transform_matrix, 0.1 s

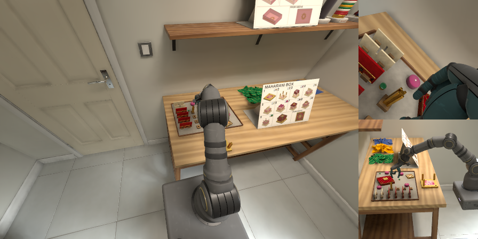R 615 -127 110, 0 3 -100, 100 -3 0, 18, tips 13 18 104, 13 61 105, 6 37 62. Base. Camera 17 141 680, 65 -15 -75, -23 -97 0
matrix: 0.031 1.000 -0.004 0.615 0.999 -0.030 0.032 -0.127 0.031 -0.005 -0.999 0.110; gripper: 0.018; thumb: 0.013 0.018 0.104; index: 0.013 0.061 0.105; middle: 0.006 0.037 0.062
base: 0.000 0.000 0.000

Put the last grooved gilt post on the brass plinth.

matrix: 0.025 1.000 -0.001 0.646 1.000 -0.025 0.004 -0.117 0.004 -0.001 -1.000 0.093; thumb: 0.013 0.017 0.104; index: 0.012 0.061 0.105
